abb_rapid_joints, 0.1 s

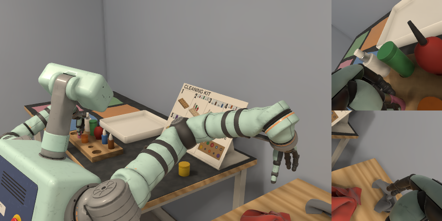R joints 125 13 84 102 -17 -139 -28, 527 -439 1033, 0 0 -100, 100 0 0, 81, tips 13 -10 103, 18 89 104, 3 90 105. L joints 25 74 19 94 81 -104 71, 538 577 855, 0 0 -100, -79 -61 0, 14, tips 13 -24 105, 18 -49 106, 4 -52 106. Torso joints 107. Base. Camera -238 -751 1461, 68 66 -32, 70 -72 0
T_ROB_R: MoveAbsJ [124.7,12.9,83.7,102.1,-17.0,-138.5,-28.0], vmax, fine, tool0;
T_ROB_R: g_MoveTo 80.6;
T_ROB_R: Set_thumb [12.6,-10.3,103.3];
T_ROB_R: Set_index [17.8,89.0,104.3];
T_ROB_R: Set_middle [3.4,89.6,105.3];
T_ROB_L: MoveAbsJ [25.4,73.6,18.8,93.9,80.9,-104.1,71.4], vmax, fine, tool0;
T_ROB_L: g_MoveTo 14.1;
T_ROB_L: Set_thumb [12.8,-23.8,104.8];
T_ROB_L: Set_index [17.7,-48.8,105.9];
T_ROB_L: Set_middle [3.6,-52.3,105.8];
Set_torso [107.3];
Set_base [0.0,0.0,0.0];

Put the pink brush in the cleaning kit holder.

T_ROB_L: MoveAbsJ [25.1,73.4,18.8,94.1,80.6,-103.9,71.4], vmax, fine, tool0;
T_ROB_L: g_MoveTo 0.0;
T_ROB_L: Set_thumb [13.8,-35.9,101.8];
T_ROB_L: Set_index [17.0,-40.1,102.9];
T_ROB_L: Set_middle [3.8,-48.7,104.5];
